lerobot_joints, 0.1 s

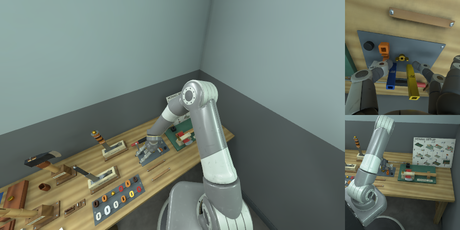R joints -16 48 31 118 -80 23 -34, 427 362 61, 12 17 -98, -71 70 3, 51, tips 0 -38 176, 30 125 157, 0 36 178, -30 124 157. Torso joints 807. Base. Camera 19 165 916, 68 7 -73, 10 -99 0
{"j1.pos": -16.0, "j2.pos": 48.4, "j3.pos": 31.3, "j4.pos": 118.2, "j5.pos": -80.2, "j6.pos": 22.7, "j7.pos": -33.6, "grip.pos": 33, "thumb_x.pos": 0.0, "thumb_y.pos": -38.2, "thumb_z.pos": 175.8, "index_x.pos": 30.3, "index_y.pos": 124.9, "index_z.pos": 156.9, "middle_x.pos": 0.0, "middle_y.pos": 36.0, "middle_z.pos": 178.0, "ring_x.pos": -30.3, "ring_y.pos": 124.3, "ring_z.pos": 156.9, "t1.pos": 807.0, "forward.pos": 0.0, "left.pos": 0.0, "turn_left.pos": 0.0}

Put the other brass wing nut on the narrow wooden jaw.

{"j1.pos": -18.4, "j2.pos": 50.4, "j3.pos": 28.7, "j4.pos": 116.8, "j5.pos": -82.8, "j6.pos": 21.2, "j7.pos": -29.6, "grip.pos": 34, "thumb_x.pos": 0.0, "thumb_y.pos": -38.1, "thumb_z.pos": 175.7, "index_x.pos": 30.3, "index_y.pos": 124.9, "index_z.pos": 157.0, "middle_x.pos": 0.0, "middle_y.pos": 36.1, "middle_z.pos": 177.8, "ring_x.pos": -30.3, "ring_y.pos": 124.3, "ring_z.pos": 156.9, "t1.pos": 807.1, "forward.pos": 0.0, "left.pos": 0.0, "turn_left.pos": 0.0}
